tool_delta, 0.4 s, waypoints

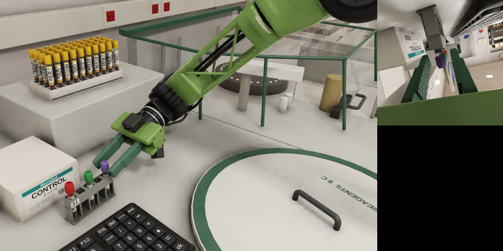R -157 408 554, -55 36 -75, 81 0 -59, 36. Camera 479, 2 47 88, 100 -4 0

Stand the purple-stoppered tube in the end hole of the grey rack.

R477500487
